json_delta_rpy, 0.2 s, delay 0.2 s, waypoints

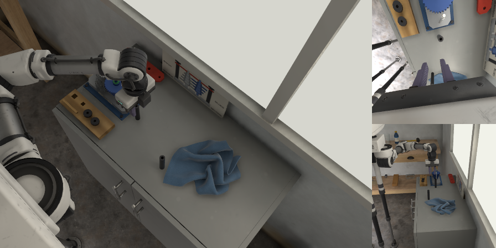R 598 99 175, 0 1 -100, 100 2 0, 31. Base. Camera 292 -294 1081, 37 25 -90, 67 -73 7

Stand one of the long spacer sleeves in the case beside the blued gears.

{"arm": {"position": {"x": -25.7, "y": -105.1, "z": -20.0}, "rotation": {"roll": -0.1, "pitch": 0.0, "yaw": -0.1}, "grip": 0.30}, "base": {"forward": -0.4, "left": 0.3, "turn_left": 0.0}}
